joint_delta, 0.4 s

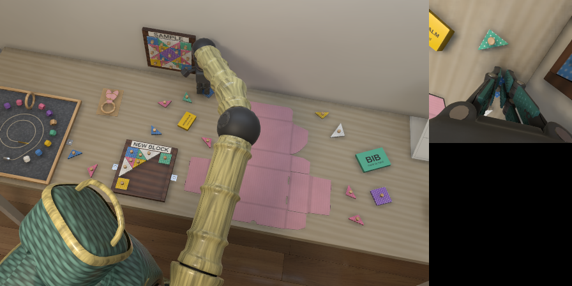R joints 105 -11 42 54 -44 -63 -72, 885 203 828, 0 0 -100, 88 48 0, 10. Torso joints 606. Base. Camera 22 -312 2251, 42 22 -88, 51 -86 3

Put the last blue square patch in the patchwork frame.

R511503502508503497501496 B500500500
